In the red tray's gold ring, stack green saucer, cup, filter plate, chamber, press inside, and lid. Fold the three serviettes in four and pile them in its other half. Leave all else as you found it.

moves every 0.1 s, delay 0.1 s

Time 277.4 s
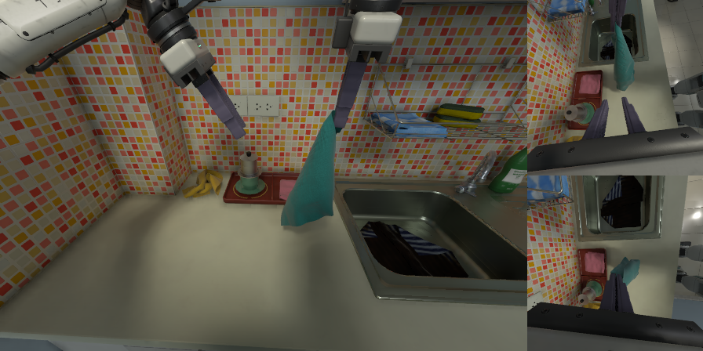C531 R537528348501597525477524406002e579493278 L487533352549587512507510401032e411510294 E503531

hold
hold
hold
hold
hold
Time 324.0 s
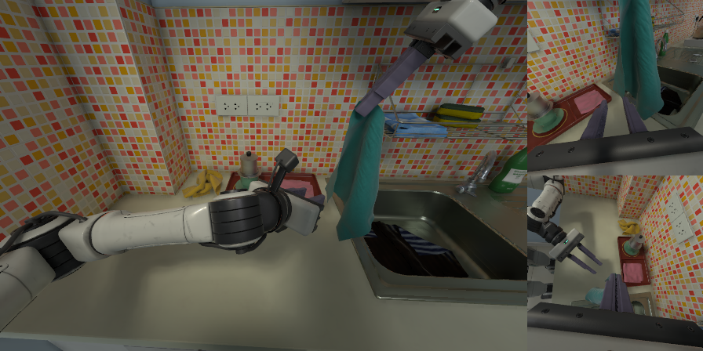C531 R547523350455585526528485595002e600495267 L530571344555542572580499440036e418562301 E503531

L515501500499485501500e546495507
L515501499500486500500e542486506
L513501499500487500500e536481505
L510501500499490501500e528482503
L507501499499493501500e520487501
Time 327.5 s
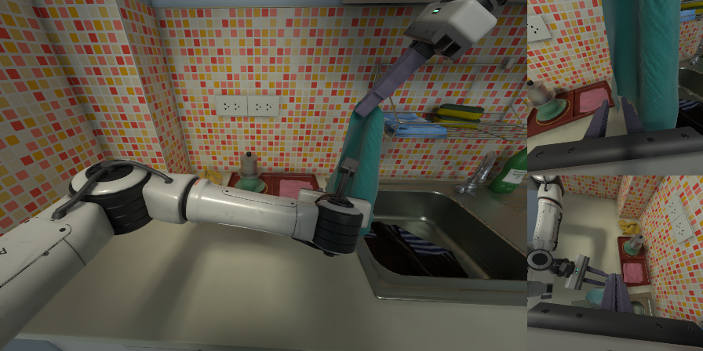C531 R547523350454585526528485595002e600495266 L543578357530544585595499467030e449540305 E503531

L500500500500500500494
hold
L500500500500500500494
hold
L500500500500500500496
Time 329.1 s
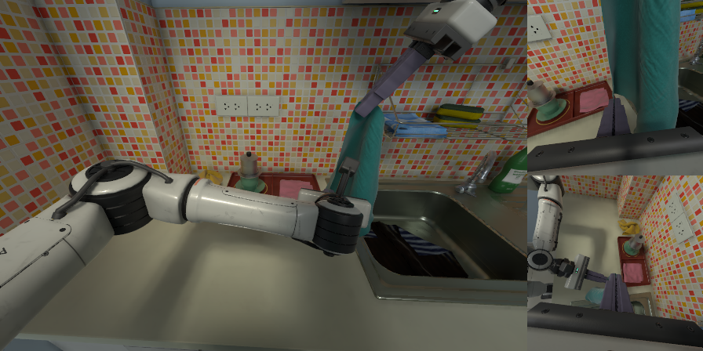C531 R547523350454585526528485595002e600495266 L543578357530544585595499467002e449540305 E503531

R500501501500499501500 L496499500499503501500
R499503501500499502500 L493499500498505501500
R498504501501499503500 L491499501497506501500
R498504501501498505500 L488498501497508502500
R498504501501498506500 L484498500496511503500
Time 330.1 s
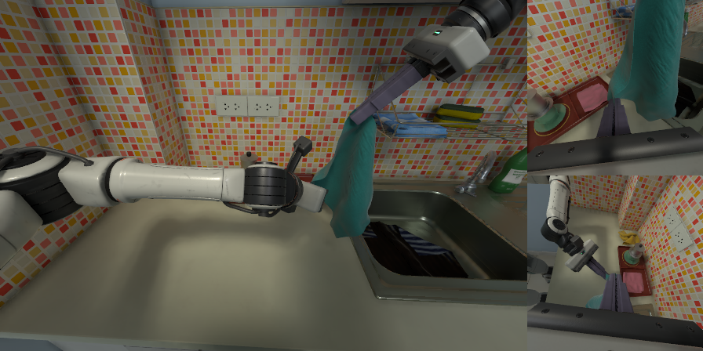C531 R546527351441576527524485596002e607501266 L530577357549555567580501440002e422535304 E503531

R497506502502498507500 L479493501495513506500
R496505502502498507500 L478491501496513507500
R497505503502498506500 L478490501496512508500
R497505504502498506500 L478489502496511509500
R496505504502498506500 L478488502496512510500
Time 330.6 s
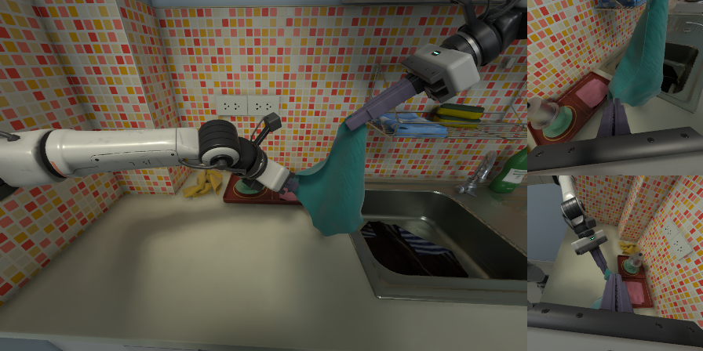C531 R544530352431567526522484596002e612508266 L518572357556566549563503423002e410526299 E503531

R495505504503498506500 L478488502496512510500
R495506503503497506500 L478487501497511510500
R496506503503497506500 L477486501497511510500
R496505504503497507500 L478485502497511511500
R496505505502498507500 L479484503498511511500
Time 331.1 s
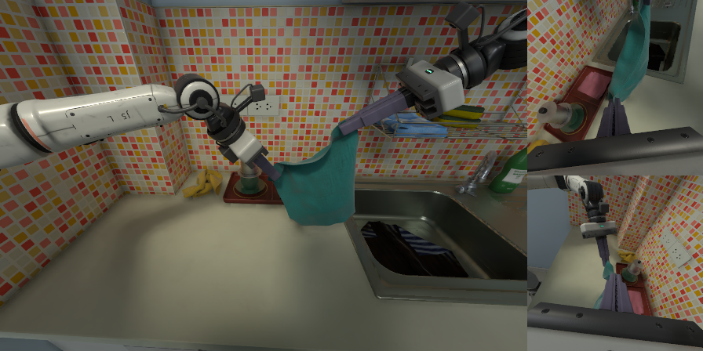C531 R541533354422557526519482597002e614514267 L506564358552579533544508411002e408523297 E503531

R496505505502498507500 L480483503499510512500
R496504505503497507500 L480480504501509512500
R496504505503497507500 L481479504501509512500
R496505506503498508500 L481478505502508513500
R496505506503498508500 L482477505503507513500
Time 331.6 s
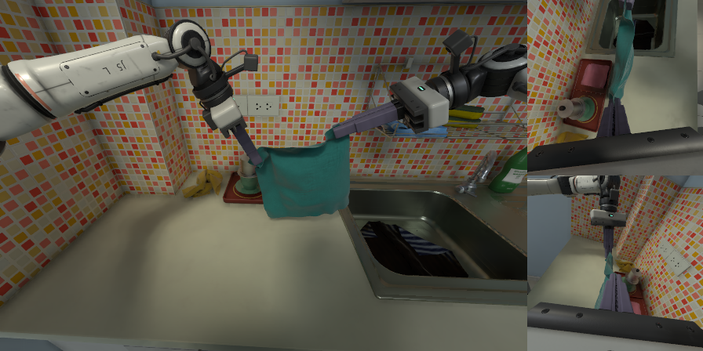C531 R539536357414545524516479596002e615520270 L494554360539589523524514404002e414515297 E503531

R497503505503498507500 L484478505503506513500
R496503505503498507500 L485480504502506511500
R497503504502498505500 L488484504502505509500
R498503504502498504500 L490487504502503507500
R499502502501499503500 L493491502502502506500
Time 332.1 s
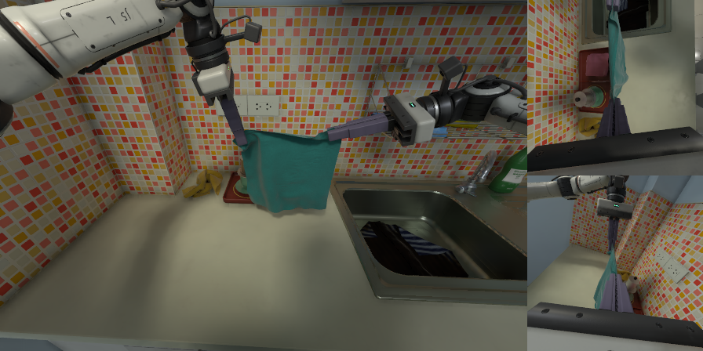C531 R537538360408532522515476596002e615527272 L486543363522595524508522403002e424507296 E503531

R499501501 L495494501501502504500
R501500501501500501500 L497497501
hold
hold
hold
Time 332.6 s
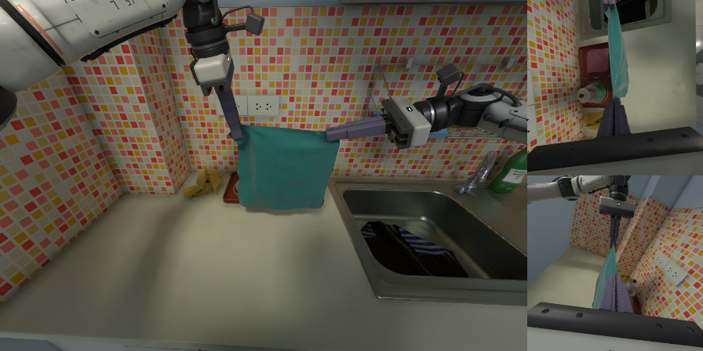C531 R537538361406528522515475596002e615529273 L484540363517596524504524403002e426505296 E503531

hold
hold
hold
hold
R500500500
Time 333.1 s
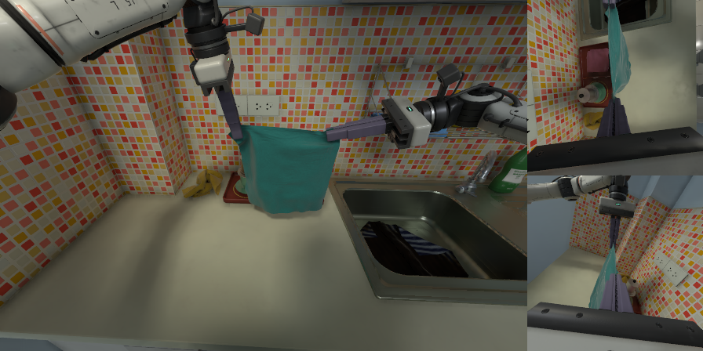C531 R537538361406528522515475596002e615529273 L484540363517596525504524403002e426505296 E503531

hold
hold
hold
hold
hold
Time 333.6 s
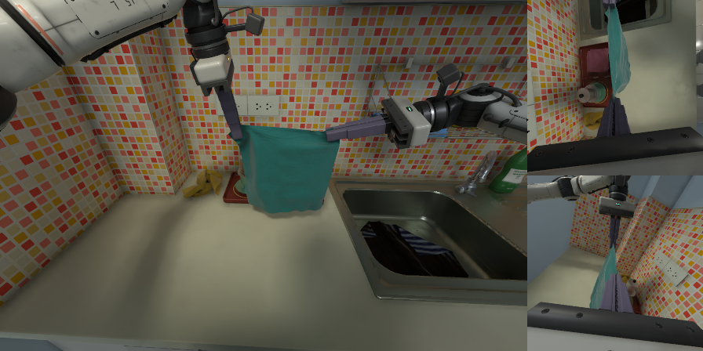C531 R536538361406528522515475596002e615529273 L484540363517596525504524403002e426505296 E503531

hold
hold
hold
hold
hold
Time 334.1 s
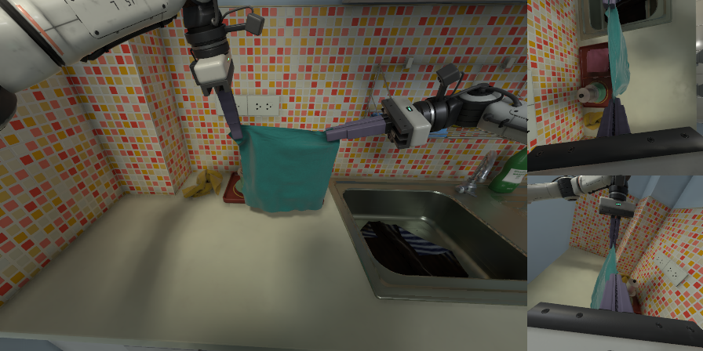C531 R536538361406528522515475596002e615529273 L484540363517596525504524403002e426505296 E503531

hold
hold
hold
hold
hold
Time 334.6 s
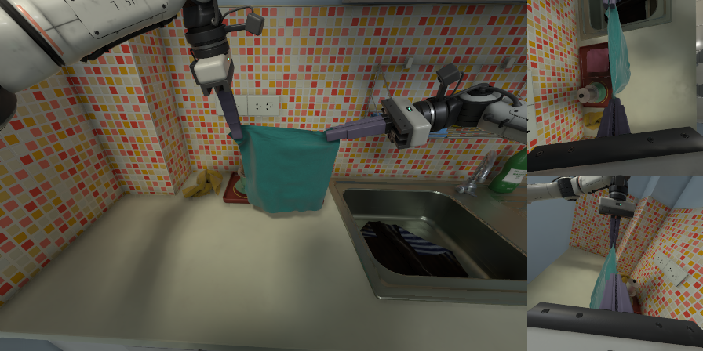C531 R536538361406528522515475596002e615529273 L484540363517595525504524403002e426505296 E503531

hold
hold
hold
hold
hold
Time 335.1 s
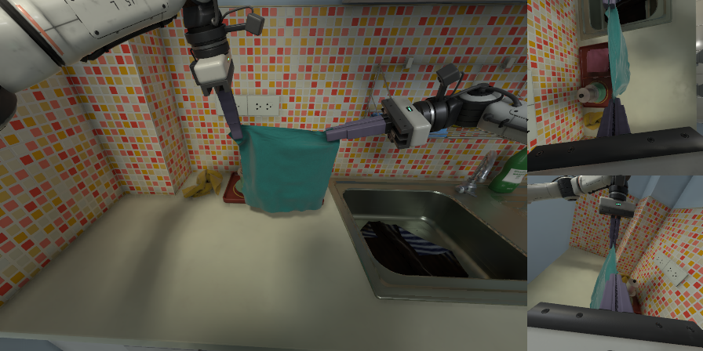C531 R536538361406528522515475596002e615529273 L484540363517595525504524403002e426505296 E503531

R501503503 L500502503501500500500
R501506505501500499500 L500506506
R501511508502500499500 L500512508502500500500
R501516508503500500500 L500516508503500500500
R501520504 L500521504503500500500
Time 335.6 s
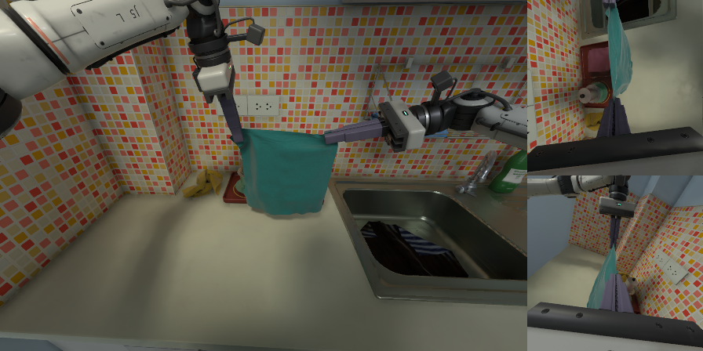C531 R537542363407528522514473595002e614530275 L484544366517595527504526404002e426506296 E503531

R501523499502501500500 L500524499e485507500
R500524491 L499524491
R500523483500500499500 L499523483
R500523479498500499500 L499523478499500500500
R499522477498500500500 L499522476498500500500
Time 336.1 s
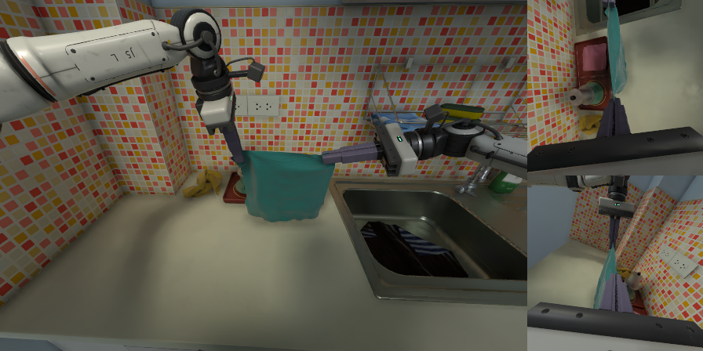C531 R537555359407528523515471595002e617536271 L484557362516594529505529404002e417511296 E503531

R499522476498499500500 L498521476497500500500
R500522475497499500500 L498520476497500500500
R500521475497500500500 L499521475497500500500
R499521475497500500500 L499521475497501500500
R499521475497500500500 L499520475497501500500
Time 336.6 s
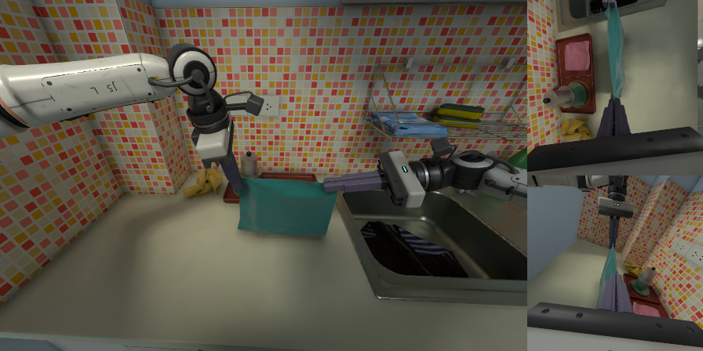C531 R536567345407528522515476596002e625541262 L483569348516596525505524403002e408514295 E503531

R499521475497500499500 L499520475496500500500
R500520475497499499500 L499520475496500500500
R500520475497499499500 L498520475497500500500e491503496
R499519474498500499500e508499483 L499519474497500500500
R499518473498500498500e507497483 L499518473497500500500
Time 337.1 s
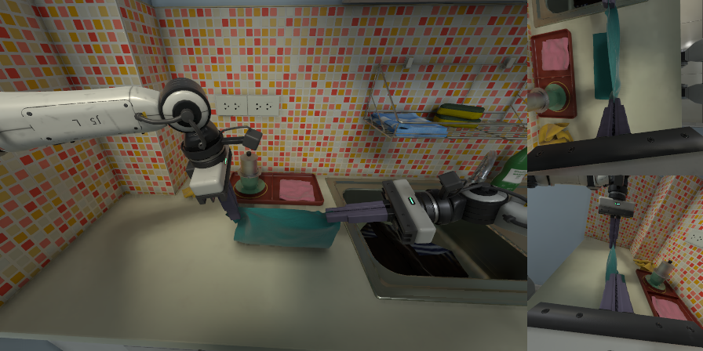C531 R535578331407530520515481597002e629544252 L483580334516597520504519402002e402517293 E503531

R499517473497500497500e506500483 L498518473497500500500
R499518474497500497500 L498518473497500500500
R499519473497500498500 L499517473
R499519473497500498500 L499518473497501500500
R499518473497500498500 L499518473
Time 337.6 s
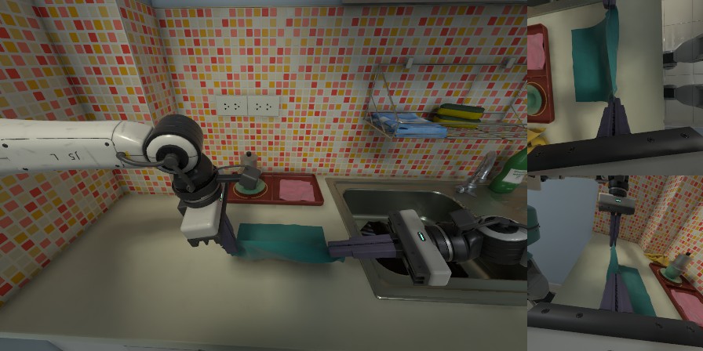C531 R534588316408535519515485598002e633544242 L482590319516597515505515401002e398520291 E503532

R499517474497500497500 L499518473497500501500
R500516476497500497500 L499515476497500501500
R500514480498500498500 L499513480498500500500
R499510486498500499500 L499509486
R500506491 L499506491499500500500
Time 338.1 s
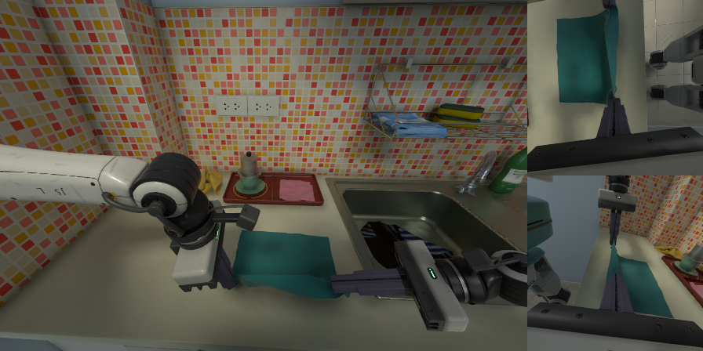C531 R533597304410539518515489598002e635545234 L481599306516598511504511401002e397524291 E503531

R500503495 L499503496
hold
hold
L500500500
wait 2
E499508
E495530
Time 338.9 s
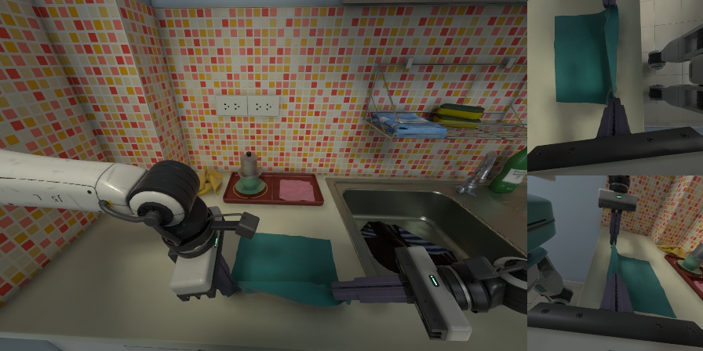C531 R533598302410539517515490598002e635545233 L481600305516598511504510401002e396524291 E503532

E491554
E489567
R501500500 E491556
hold
hold
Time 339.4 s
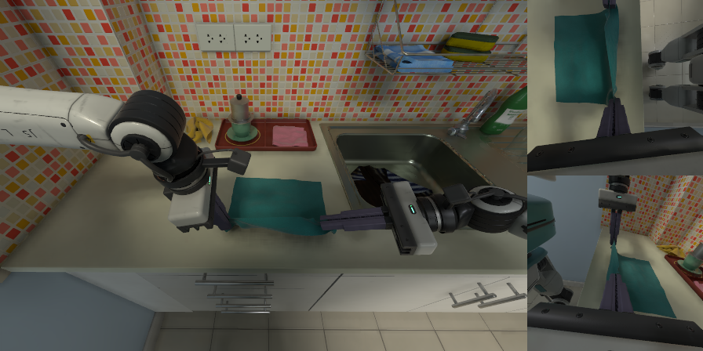C547 R530593306409539513510490599002e635540241 L478595306515598511509510401002e394519289 E500547

hold
hold
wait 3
R501499503 L500498502499501500500
R501497505499500499500 L500496506498501500500
R501494509497500499500 L501494511498501500500
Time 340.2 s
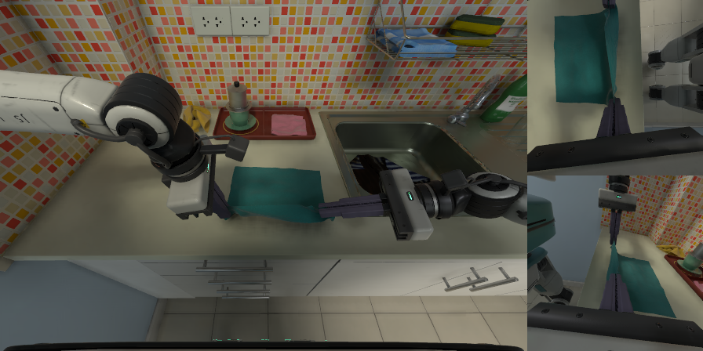C549 R530592307409539513510490599002e635539243 L478594307515598511509510401002e393519289 E500549

R501491513497500499500 L501491514497502500500
R502489516497500499500 L502489518496502500500
R503489518496500498500 L502488521496502500500e507496504
R503490520495500498500 L502489522496502500500e509496505
R502492520495501499500 L502491523496502500500e510498506
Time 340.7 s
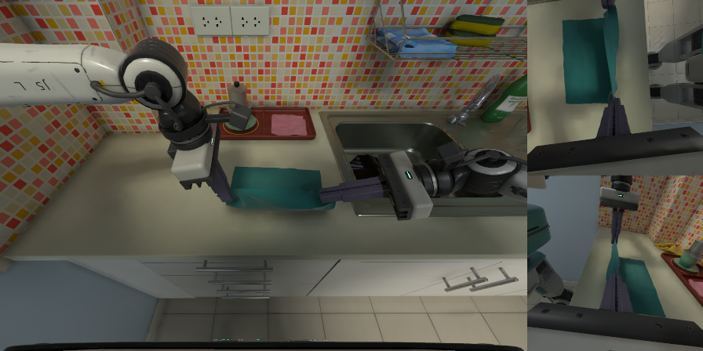C549 R531587314410542510510496599002e633538248 L478589315515599504506503400002e396518291 E500549

R502496521496501500500 L501496524496502500500
R503500521496500500500 L502500524496501500500
R503503522496500499500 L502503524496500500500
R503506522496500499500e491497522 L502505524496500500500
R502507522495500500500 L501506524496500500500
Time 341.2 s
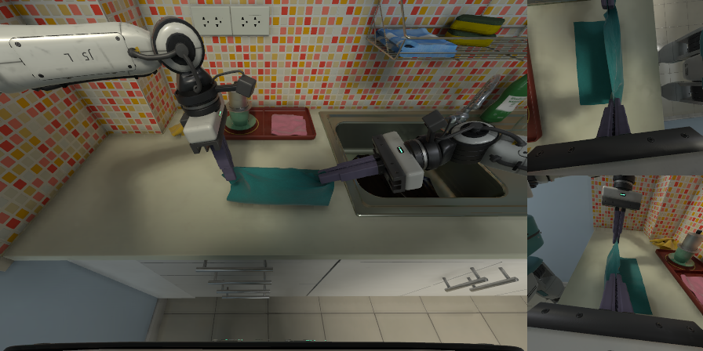C549 R532585326410544507510504599002e629537259 L480587328516599495503495400002e403519295 E500549

R502507522495501500500 L501507524496500500500
R502509519496501499500 L501509522497500500500
R503511517497500499500 L501511519497500500500
R502514514497500499500 L501513515497500500500
R502516512497500499500 L501515514498500500500
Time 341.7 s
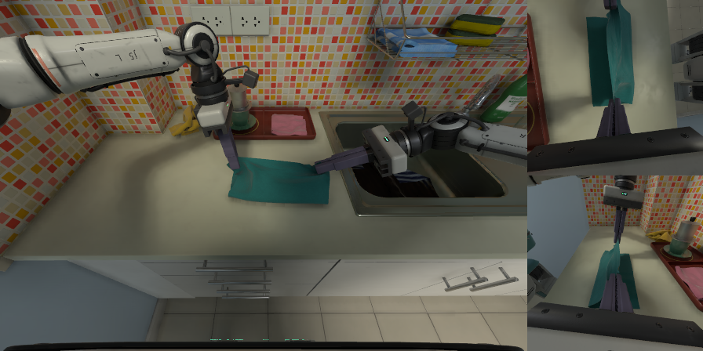C549 R533590337410544503510513599002e623538270 L481591341516598487503487401002e413524301 E500549

R502516511497500499500 L500516512498500500500
R501516510497500499500 L500515512498500500500
R501515509497500499500 L500514511498500501500
R502513508498500499500 L500512509498499501500
R502509506499500499500 L500509506
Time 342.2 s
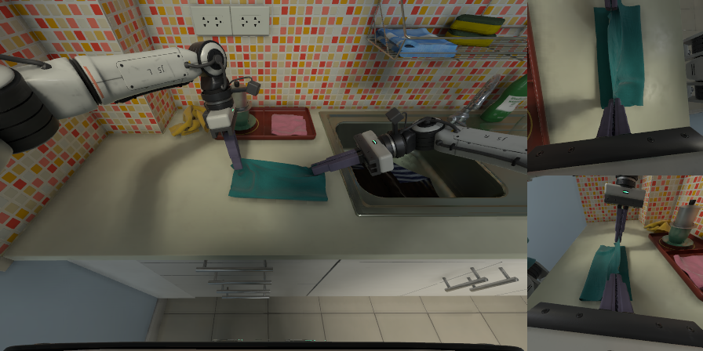C549 R533599343411545500509518598002e618542277 L481600347515597482502481402002e421530304 E500549

R501505503499500499500 L500505504499500500500
R501502501 L500502502
hold
L499500500
hold
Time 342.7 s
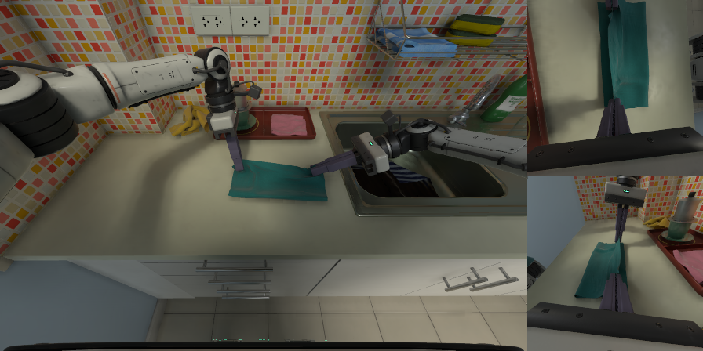C549 R534601345411546500510520598002e616543279 L482603349515597480503480402002e424532304 E500549

hold
hold
R501500499
R501500497 L500500499
R501500495 L500500498
R501500494 L499500497
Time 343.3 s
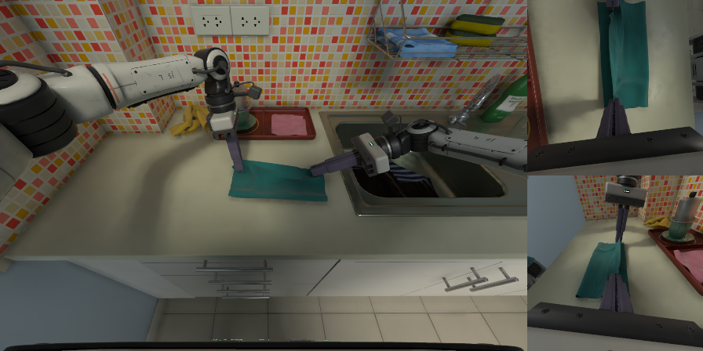C549 R534601344411546500510520598002e617543278 L482603349515597480503480402002e424532304 E500549

R501500495
R501501497 L499500499
R501501498
hold
R501500500
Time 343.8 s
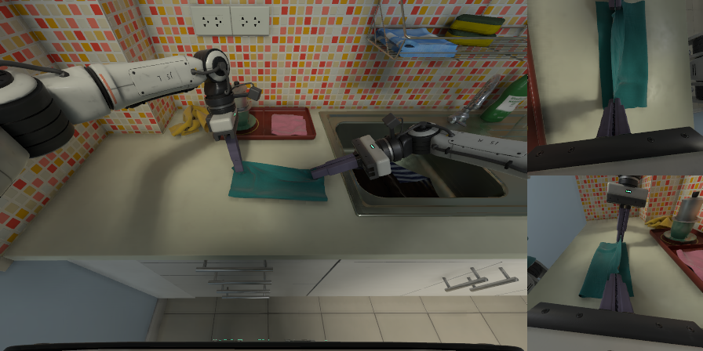C549 R533602342411546500510520598002e618543277 L481603348515597480503480402002e423532304 E500549

hold
R501500500500500500520 L500500500500500499520
hold
L499500500500500500500
hold
hold
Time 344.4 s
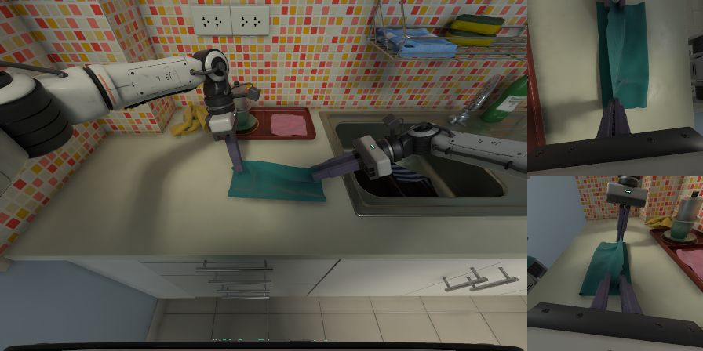C549 R534602342411546500510520598022e618543277 L481603348515597480503480402012e423532304 E500549

L501499500
hold
hold
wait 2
R502499501 L500499500
R504497501500500499500 L500497501501500500500
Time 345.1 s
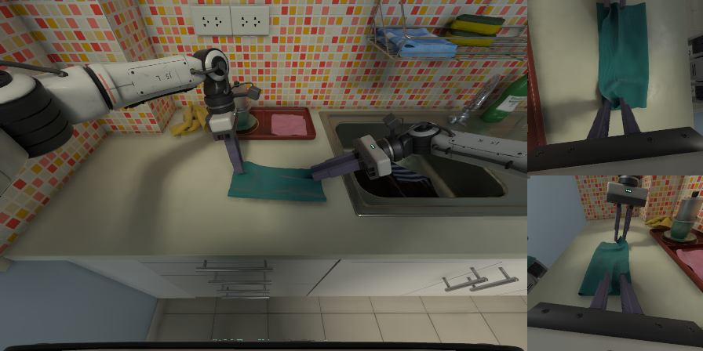C549 R534602342411546500510520598022e618543277 L481603348515597480503480402022e423532304 E500549

R508495502 L499493503502500500500
R511493503 L498491504502500500500
R512491504500499499500 L498489505502500500500
R511489504500498497506 L498487506503500500504
R508488503502496495500 L497486505503501501500
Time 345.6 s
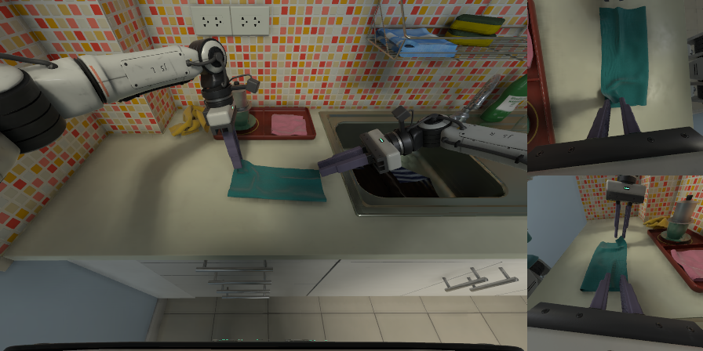C549 R539598344412548499509519598022e618541276 L481598350515597484503483401022e422530304 E500549

R505488502504493493500 L496486504503501501500
R501487501505491491500 L495486504504501501500
R499487501505490490500 L494486504504501501500
R497486500506489489500 L494486504504502501500
R497486500506488489500 L494486504503502501500
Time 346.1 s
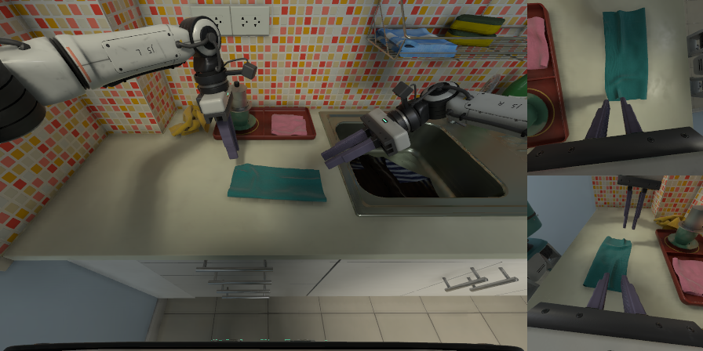C549 R541591345422561491497511599028e615534280 L478590353513599491501490400026e420525303 E500549

R497486500506488489500 L494486503503502501500
R498487501506488489500 L494486504504501501500
R497487501506488489500 L494486504504501501500
R496488500507488490508 L493487504503502502509
R494490500507488491500 L491489504503504503500
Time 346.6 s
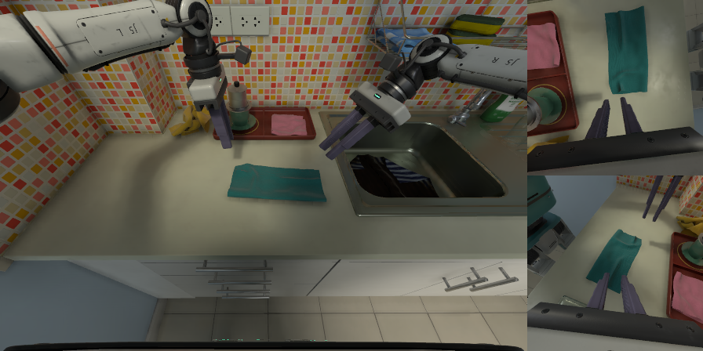C549 R539583345440578483475502597028e608525286 L475582355511599497498497400026e417520301 E500549

R491493499507487492500e484485508 L490491504503505503500
R488496498507486494500e485487507 L488493505502506503500
R486498498507486495500 L487495505501506504500
R486500498508485496500 L487496505501507505500
R485501498508485496500 L486496505502507505500
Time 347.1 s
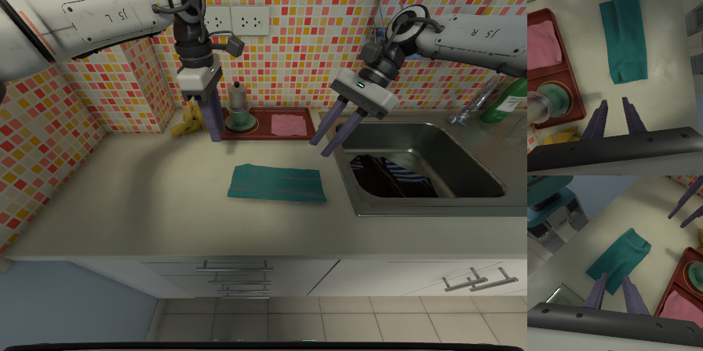C549 R533581344455587481450494587036e599518291 L469578357505600500487501401035e416517300 E500549

R485500497507485496500 L486495506502507504500
R484500497507485496500 L486495506501507504500
R485501498508486496500 L486496506501507505500
R485500498508486497500 L486496506502507505500
R485499498507485497500 L486495506502507505500
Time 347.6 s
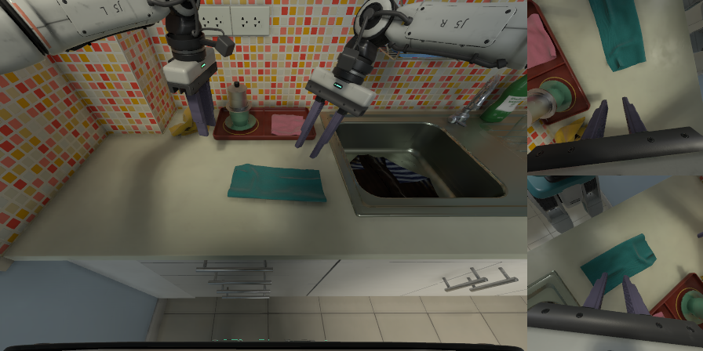C549 R525581343468593483427487567036e592515294 L461576361496600503474502404035e417516300 E500549

R485500499507485496500 L485495505501507505500
R485500499508486496500 L486496506501507505500
R485500499508486496500 L486496506501507504500
R485500499508485496500 L486495506502507504500
R484500499508485496500 L486495506502507505500e498494497
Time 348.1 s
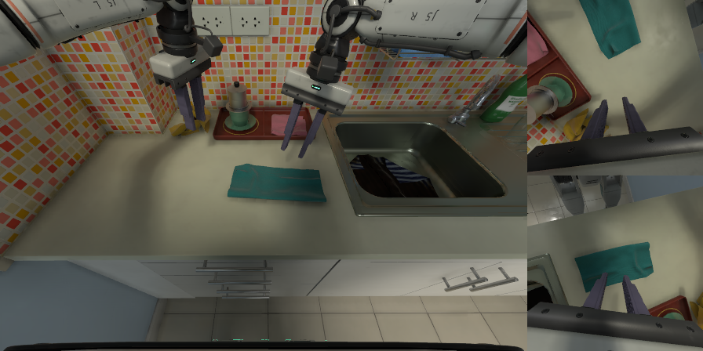C549 R516581342479597489410485542036e584512296 L453573364488599507461502408035e416514299 E500549

R484499499507485496500 L486495506501507505500e499493496
R485499499507486496500 L487495506501507504500
R487500499507488497500 L488496505501507504500
R489500499506489497500 L489497504501506504500
R492500500504492498500 L493498503501504503500
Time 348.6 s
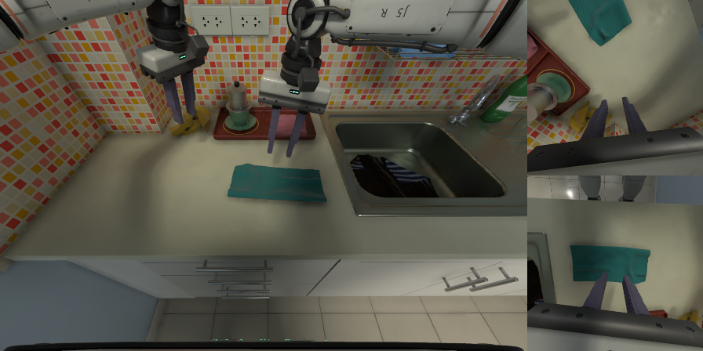C549 R508581342488599498402489515036e577509298 L446571367481598511448500414035e415512298 E500549

R494500500502495499500 L496499502
L498499501
hold
R500500500500500500500
L500500500
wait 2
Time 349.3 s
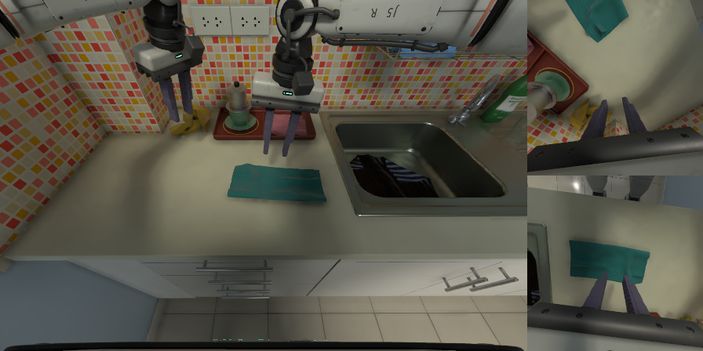C549 R506580342490600500401490508036e574508298 L444570368480597513446500416035e415511298 E500549

R499500500500500500494 L499500501501499499495
R497501500 L497500502501497498500
R495501499 L495500503502493497500
R494502499500500499500 L494501504503490495500
R493503500500500499495 L493500505504488493500
R491503500 L491500505504486493500
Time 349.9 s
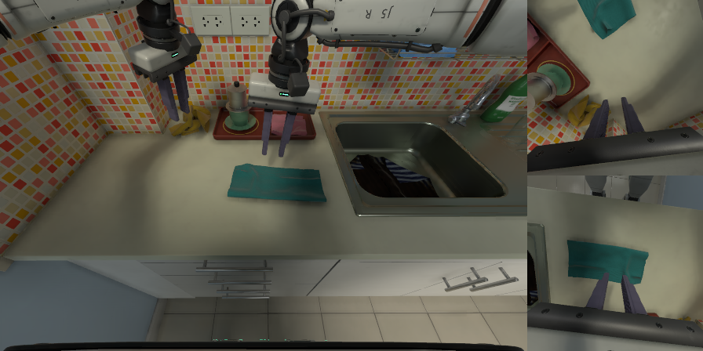C549 R504581341491600500401491508030e572508298 L442570369483598514455505411030e412512297 E500549

R490503500500500499500 L491501506504486493500
R491503500 L491501506504486492500
R491503500500501499500 L491500506504486492500
R491503500 L491500506504485492500
R491504500500500499500 L491500506504485493500
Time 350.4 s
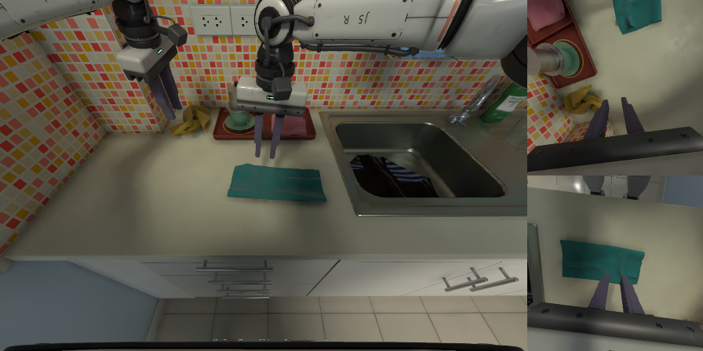C549 R499583342492600500401492508025e567509299 L437570372493598518482517403030e405513295 E500549

R491504500 L491500506504486493500
R490504499500500499500 L493500506504486493500
R490504500 L493501505504485494500
R490505500500500499500 L495501504503484494500
R490506500500500498500 L495501504502484495500
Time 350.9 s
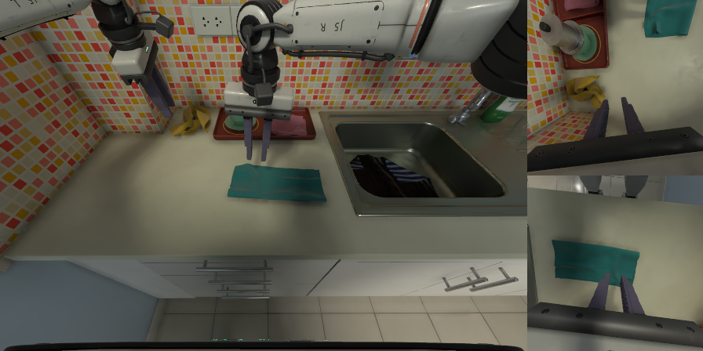C549 R494585341494600500401494508025e561510300 L433570376500597525513525404030e399515292 E500549

R490506500 L496502504502484495500
R490507500500500499500 L496502504502484495500
R490507500 L497502504502484495500
R490506500501500499500 L497502504502484495500
R489506500501500498500 L496502503502484496500
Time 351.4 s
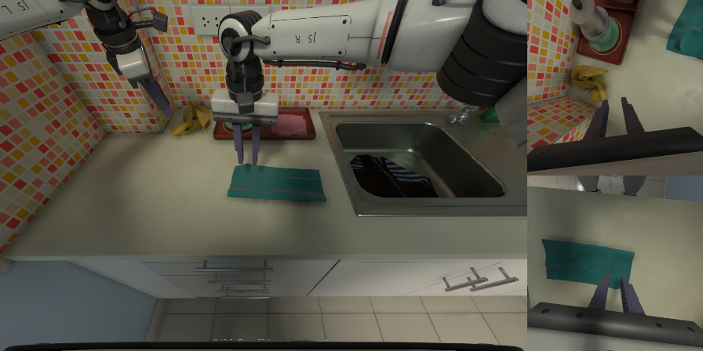C549 R488588341497600500400497508025e553513301 L430571378502596529544525414030e397516291 E500549

R489506500 L496502503502484496500
R490506499500500499500 L496502504502485495500
R491507500 L497502503502485495500
R491507500500500499500 L497502503502484495500
R492506500 L498502503502484495500e498498498
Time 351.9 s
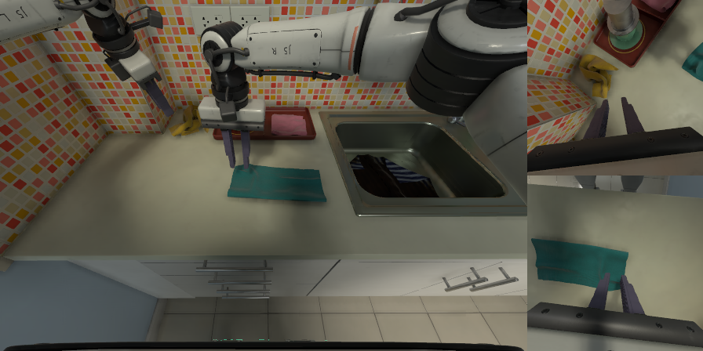C549 R483592341499600500400499508025e546515301 L428572380501594533570523433030e395517290 E500549

R494506500 L499502503502484494500
R496507500 L499501502502484494500
R497507500 L500502502502485494500
R497506500 L500502502503485494500
R497506500 L500502502503484494500
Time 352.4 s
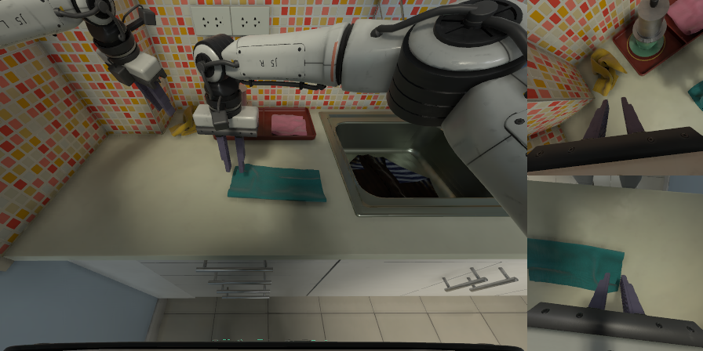C549 R480596341500600500400500508025e542518301 L428574381501593537589516458030e394517289 E500549

R497507500 L500502502502484494500
R498507500 L500502502502485494500
R498507500 L500502502502485494500
R497507500 L500502502502486495500
R497508500 L500502501502487495500
